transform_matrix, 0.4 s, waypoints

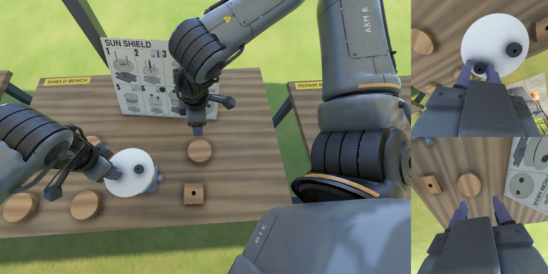R 363 -244 182, 0 0 -100, 62 -78 0, 60. L 482 23 172, 0 0 -100, -100 7 0, 37. Camera 193 -47 682, 22 -32 -92, -82 -58 0
right matrix: 0.781 0.625 0.001 0.363 0.625 -0.781 0.003 -0.244 0.002 -0.002 -1.000 0.182; gripper: 0.060
left matrix: -0.074 -0.997 0.002 0.482 -0.997 0.074 0.003 0.023 -0.003 -0.002 -1.000 0.172; gripper: 0.037

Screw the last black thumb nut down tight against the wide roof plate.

right matrix: 0.781 0.625 0.000 0.363 0.625 -0.781 0.003 -0.244 0.002 -0.002 -1.000 0.182
left matrix: 0.521 -0.853 0.000 0.482 -0.853 -0.521 0.003 0.022 -0.002 -0.002 -1.000 0.172; gripper: 0.000
